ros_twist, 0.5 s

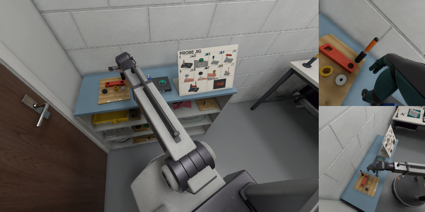R 720 -17 106, 0 -1 -100, 94 -34 0, 54, tips 15 13 122, 24 82 123, 7 82 123, -8 31 78, -18 32 71. Camera 18 135 690, 51 -29 -81, -49 -87 0

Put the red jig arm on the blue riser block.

twist: {linear: {x: 0.131, y: 0.158, z: -0.065}, angular: {x: 0.01, y: 0.01, z: 0.01}}
gripper: {position: 0.055}
thumb: {thumb_x: 0.000, thumb_y: 0.000, thumb_z: 0.000}
index: {index_x: 0.000, index_y: 0.000, index_z: 0.000}
middle: {middle_x: 0.000, middle_y: 0.000, middle_z: 0.000}
ring: {ring_x: 0.000, ring_y: 0.000, ring_z: 0.000}
little: {little_x: 0.000, little_y: 0.000, little_z: 0.000}
